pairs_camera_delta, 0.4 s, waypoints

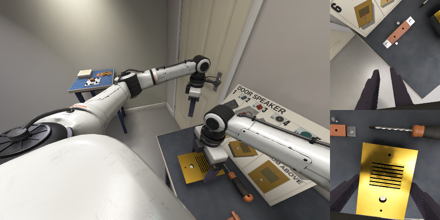R 146 224 460, 0 78 63, 21 61 -76, 112. L 145 15 612, 0 78 62, -30 59 -75, 24. Base. Camera 518, 0 -78 -62

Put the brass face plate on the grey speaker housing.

R: position x=+0 y=+5 z=+3 rotation rx=+0.0 ry=+0.1 rz=+0.0 grip=-10 | L: position x=+0 y=+0 z=+0 | base forward=+0 left=+0 turn_left=+0.0
